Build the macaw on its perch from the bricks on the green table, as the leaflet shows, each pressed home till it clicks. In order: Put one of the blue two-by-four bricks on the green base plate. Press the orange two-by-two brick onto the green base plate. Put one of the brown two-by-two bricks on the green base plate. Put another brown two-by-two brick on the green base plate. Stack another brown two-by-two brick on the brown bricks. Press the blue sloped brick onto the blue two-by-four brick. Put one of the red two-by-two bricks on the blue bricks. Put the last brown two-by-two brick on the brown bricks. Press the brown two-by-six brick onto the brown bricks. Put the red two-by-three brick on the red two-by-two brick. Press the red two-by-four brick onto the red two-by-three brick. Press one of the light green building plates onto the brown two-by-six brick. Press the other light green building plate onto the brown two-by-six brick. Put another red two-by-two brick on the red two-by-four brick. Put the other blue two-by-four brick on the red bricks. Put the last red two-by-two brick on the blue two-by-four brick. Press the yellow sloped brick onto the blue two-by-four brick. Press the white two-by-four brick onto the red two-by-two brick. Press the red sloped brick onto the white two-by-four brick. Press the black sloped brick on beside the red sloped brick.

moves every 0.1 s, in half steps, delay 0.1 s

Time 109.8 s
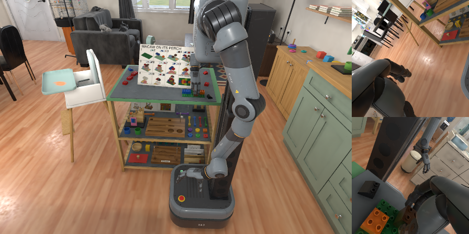C536 R539666557503600502498502400033t516519624i526569624m506569624r486542556e546534603 L523726410480597486583509445096t517513622i529394623m506393625r482393621e565593396

Rt500490500i501513501m500514501r500498507
Rt500494500i501508500m500508500r500499505
Rt500498500r500500504
hold
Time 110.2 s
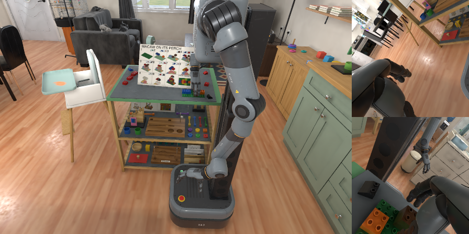C536 R539666557503600502498502400058t516509624i527584625m506584625r487540564e546534603 L523726410480597486583509445096t517513622i529394623m506393625r482393621e565593396

Rr500500502
hold
R500492500
R500480500
R500458500
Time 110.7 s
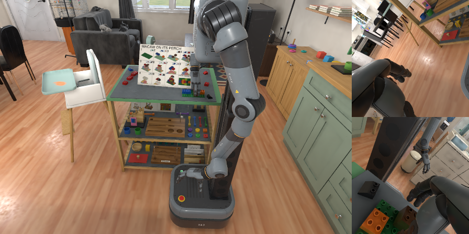C536 R539666557503600502498502400059t516509624i527584625m506584625r487540567e546534603 L523726410480597486583509445096t517513622i529394623m506393625r482393621e565593396

R500432500499500502500
R500420500498498503500
R501424498
R501440498496500502500
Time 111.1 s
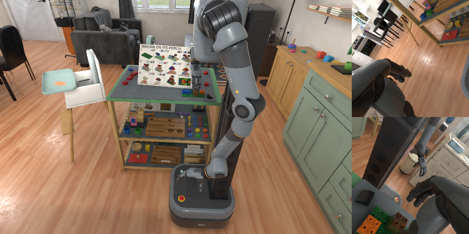C536 R539653557501600501498501400059t516509624i527584625m506584625r487540567e543520602 L523726410480597486583509445096t517513622i529394623m506393625r482393621e565593396

R500460500
R500480500
hold
hold
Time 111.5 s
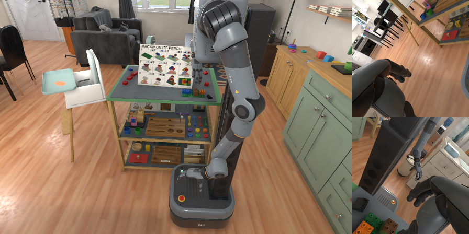C536 R538643557500600500498500400059t516509624i527584625m506584625r487540567e538510600 L523726410480597486583509445096t517513622i529394623m506393625r482393621e565593396

hold
B502500500
B507500500
B515500499
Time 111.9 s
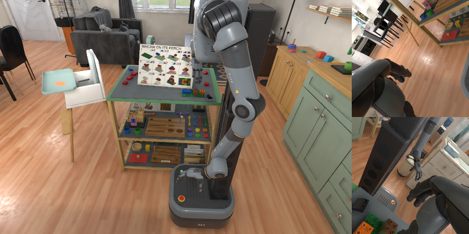C536 R539643557500600500498500400059t516509624i527584625m506584625r487540567e537510600 L523726410480597486583509445096t517513622i529394623m506393625r482393621e564593396

R494500501500500500500 B523500499
B531500500
B539500500
B546500500
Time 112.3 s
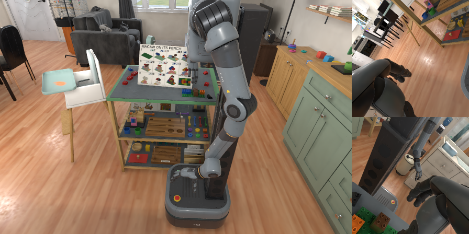C536 R530643558500600500498500400059t516509624i527584625m506584625r487540567e529510600 L513726410480597486583509444096t517513622i529394623m506393625r482393621e555593397

R498500499 B552500499
B557500499
B561500498
R497500501 B565500497
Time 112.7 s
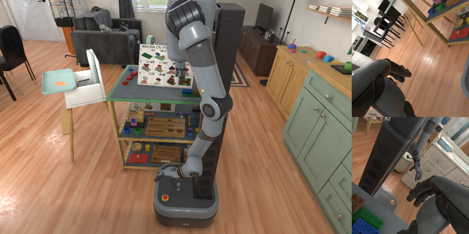C536 R508643558500600500497500400059t516509624i527584625m506584625r487540567e507510601 L491726411480597486583509444096t517513622i529394623m506393625r482393621e533593397

B568500497
B571500497
B571500497
B572500496
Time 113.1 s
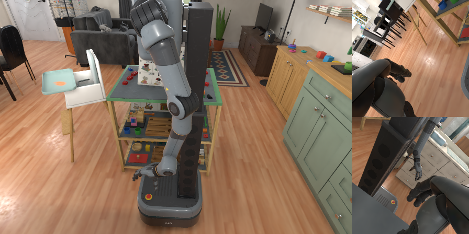C536 R480643560500600500497500400059t516509624i527584625m506584625r487540567e479510602 L461726412480597486582509444096t517513622i529394623m506393625r482393621e503593398

B572500496
B570500496
B566500497
B562500497
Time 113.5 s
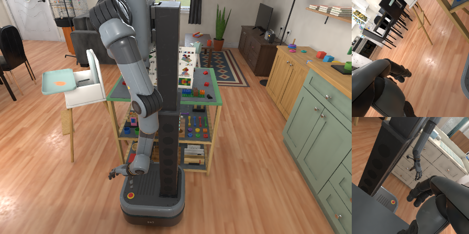C536 R449643561500600500496500400059t516509624i527584625m506584625r487540567e450510604 L430726414480597487582509443096t517513622i529394623m506393625r482393621e471593400

B560500498
B554500497
B548500498
B541500498
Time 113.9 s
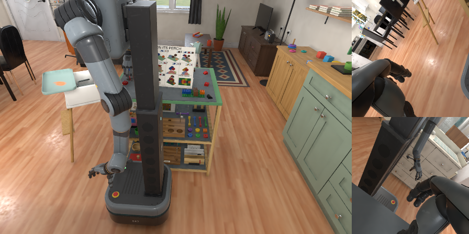C536 R424643563500600500495500400059t516509624i527584625m506584625r487540567e425510605 L404726416480597487581509442096t517513622i529394623m506393625r482393621e445593401

B535500499
B527500499
B519500499
B511500499
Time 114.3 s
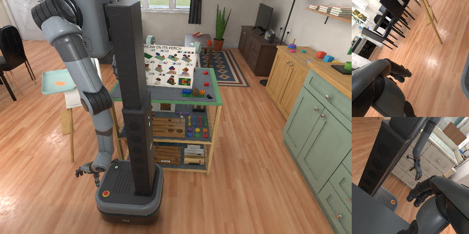C536 R409643564500600500495500400059t516509624i527584625m506584625r487540567e410510606 L388726417480597487581509442096t517513622i529394623m506393625r482393621e430593402

hold
hold
hold
hold
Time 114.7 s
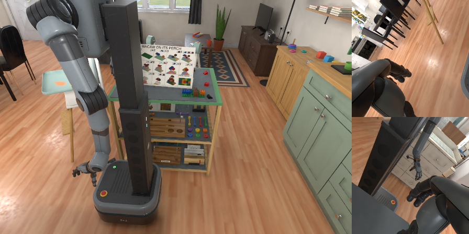C536 R407643564500600500495500400059t516509624i527584625m506584625r487540567e407510606 L385726417480597487581509442096t517513622i529394623m506393625r482393621e427593402

hold
hold
hold
hold
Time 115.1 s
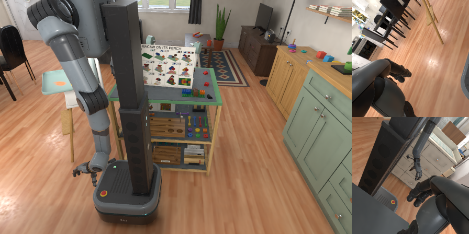C536 R407643564500600500494500400059t516509624i527584625m506584625r487540567e408510606 L385726417480597487581509442096t517513622i529394623m506393625r482393621e427593402

R511496502500502500500
R520490506500508500500
R540482511500516500500
R558472520498524499500
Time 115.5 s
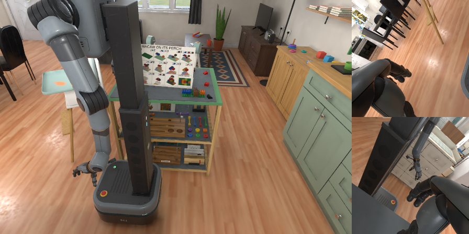C536 R409642564500600500492500400059t516509624i527584625m506584625r487540567e407508606 L385726417480597487581509442096t517513622i529394623m506393625r482393621e427593402

R567464537500534500500
R557462552500542500500
R522470570500550500500
R481480580500554500500
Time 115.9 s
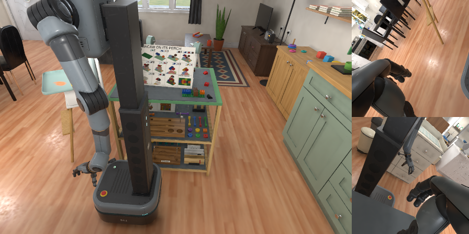C536 R421635572500600500468500405059t516509624i527584625m506584625r487540567e404502604 L385726417480597487581509442096t517513622i529394623m506393625r482393621e427593402

R453490579500554500500
R440494573498556499500
R437498567498558499500
R435500566500558500500
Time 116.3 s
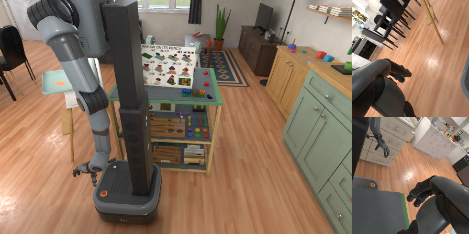C536 R414632589500600499433500426059t516509624i527584625m506584625r487540567e403500603 L385726417480597487581509442096t517513622i529394623m506393625r482393621e427593402

R436502564503558499500
R436504564501560498500
R438506565500560500500
R440508569500560500500
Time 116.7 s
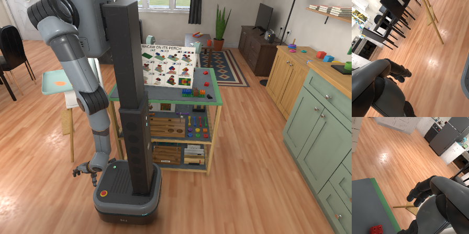C536 R401632603501600500408500461059t516509624i527584625m506584625r487540567e403499602 L385726417480597487581509442096t517513622i529394623m506393625r482393621e427593402

R444510571500560500500
R447514573500560500500
R452516573502558501500
R456520578503558499500
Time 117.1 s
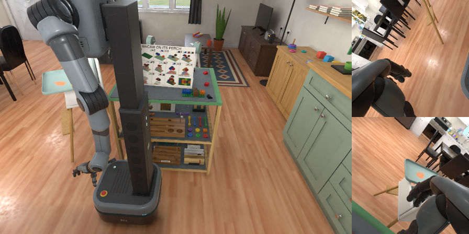C536 R389634618500600499400500505059t516509624i527584625m506584625r487540567e404501603 L385726417480597487581509442096t517513622i529394623m506393625r482393621e427593402

R462526580501556498500
R468532584500554500500
R477538589500552500500
R489542590500550500500
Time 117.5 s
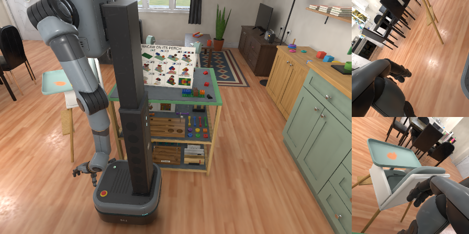C536 R382640636500600500411500545059t516509624i527584625m506584625r487540567e406507605 L385726417480597487581509442096t517513622i529394623m506393625r482393621e427593402

R506550589500546500500
R523558580500538500500
R548564566501524498500
R566564549501512498500
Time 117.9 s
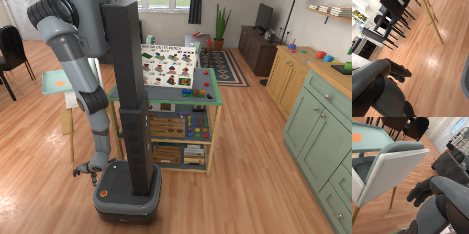C536 R383650655499600500430500572059t516509624i527584625m506584625r487540567e408520609 L385726417480597487581509442096t517513622i529394623m506393625r482393621e427593402

R570556532
R558544520
R540530511
R525518506
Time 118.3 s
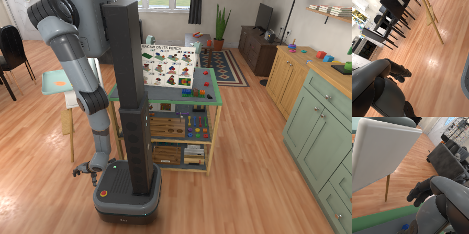C536 R396661663500600500434500575059t516509624i527584625m506584625r487540567e413534609 L385726417480597487581509442096t517513622i529394623m506393625r482393621e427593402

R510508504
hold
hold
hold
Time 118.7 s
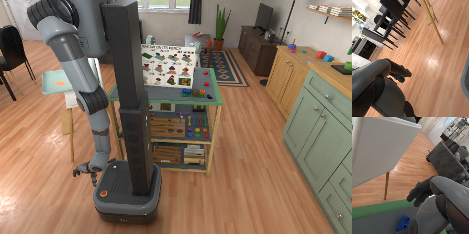C536 R399664664500600500434500575059t516509624i527584625m506584625r487540567e415537609 L385726417480597487581509442096t517513622i529394623m506393625r482393621e427593402

R512502507500502500500t500505500i500495500m500495500
R519506514
R517510511t500505500i500495500m500495500
R507514504t500502500i500499500m500499500
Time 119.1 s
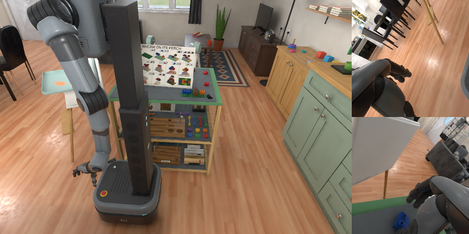C536 R402665666500600500435500576051t516513624i527580625m506580625r487540567e416538609 L385726417480597487581509442096t517513622i529394623m506393625r482393621e427593402

R502522501t501509499i500496500m500496499r500500498
R500532500t501500500i500499500m500499500r500500499
R500530500t500506499i500496499m500496499r500500499
R500524500t500497500i500501500m500501500r500500501
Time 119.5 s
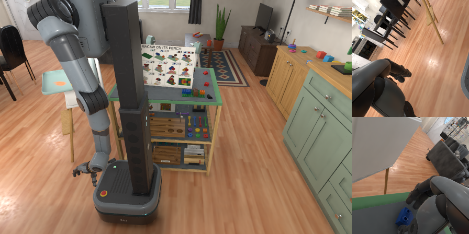C536 R402670666500600500435500576043t517517623i526577625m506577624r487540566e417544608 L385726417480597487581509442096t517513622i529394623m506393625r482393621e427593402

hold
hold
R500500500
hold
R500500500t500503500i500497500m500498500
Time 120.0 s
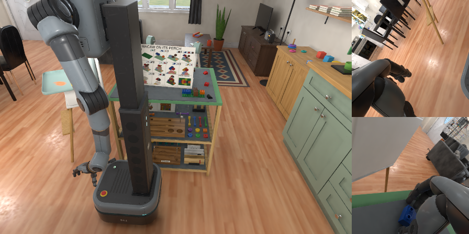C536 R402672666500600500435500576046t517515623i526578625m506578624r487540566e417547607 L385726417480597487581509442096t517513622i529394623m506393625r482393621e427593402

Rt500505500i500495500m500496500
Ri500495500m500496500
Rt500504500i500495500m500496500
Rt500503500i499495500m500496500
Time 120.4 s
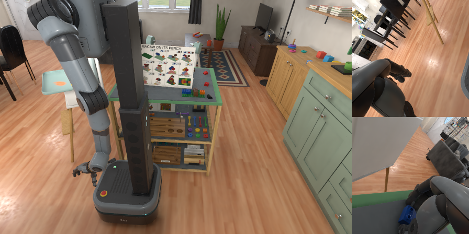C536 R402672666500600500435500576038t517520623i526574625m506574624r487540566e417547607 L385726417480597487581509442096t517513622i529394623m506393625r482393621e427593402

Rt500503500i499495500m500496500
Rt500503500i499494500m500496500
Rt500503500i499494499m500496500
Rt500499500i500499499m500496500
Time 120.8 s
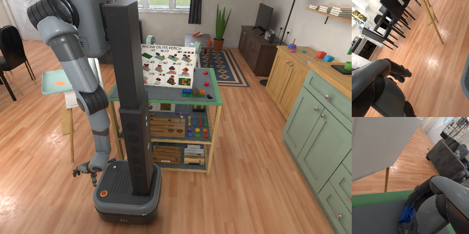C536 R402672666500600500435500576030t517522623i525568625m506569624r487540566e417547607 L385726417480597487581509442096t517513622i529394623m506393625r482393621e427593402

Rm500496500
Rt501511498i500494499m500497499r500500499
Rt502524494i499488498m500492497r500500497
Rt503532489i499484495m500488494
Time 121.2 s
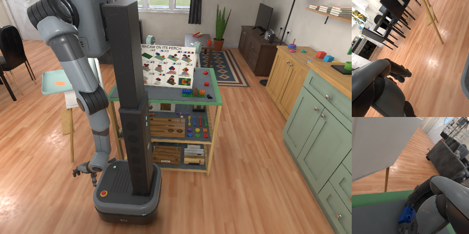C536 R402672666500600500435500576027t517523623i525567624m506567624r487540566e417547607 L385726417480597487581509442096t517513622i529394623m506393625r482393621e427593402

Rt503531490r500500497
Ri499483495m500486495r500500497
Rr500500497
Rr500500497
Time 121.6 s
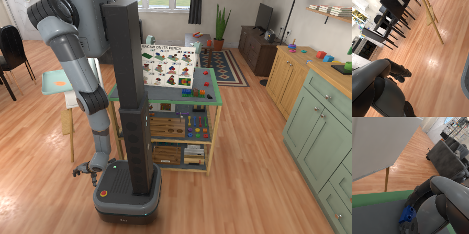C536 R402672666500600500435500576026t516524623i525566625m506566624r487540562e417547607 L385726417480597487581509442096t517513622i529394623m506393625r482393621e427593402

hold
Rt504531489r500501497
hold
hold
